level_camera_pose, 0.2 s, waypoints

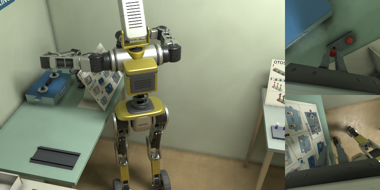R -147 1084 1751, 0 100 0, 98 0 -18, 26. L -460 1221 1783, -1 100 0, 85 1 52, 16. Base. Camera 2105, -1 61 79, 100 1 0
R463771688500600500598500482026 L385805696499600500585501552016 B500500500

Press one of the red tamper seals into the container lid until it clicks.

L379797690499600500585501552000
